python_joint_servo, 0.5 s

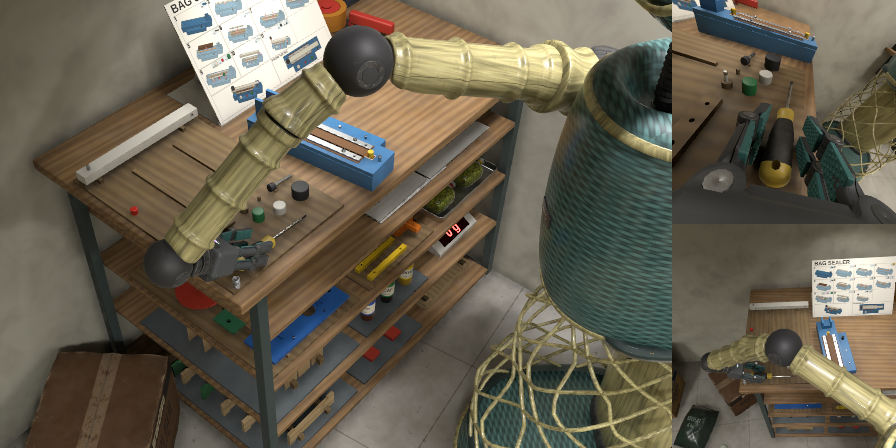R joints 113 -15 15 67 -30 -103 -16, 745 -62 41, -57 -65 -50, -75 66 0, 45. Torso joints 578. Base. Camera 601 1131 1276, -1 -71 -70, -100 1 0
arm.servo_j([1.964, -0.264, 0.261, 1.161, -0.527, -1.804, -0.274])
arm.gripper.move(0.045)
torso.move(0.578)
base.move(0.000, 0.000, 0.000)

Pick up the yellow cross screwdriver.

arm.servo_j([1.966, -0.264, 0.262, 1.161, -0.526, -1.805, -0.275])
arm.gripper.move(0.000)
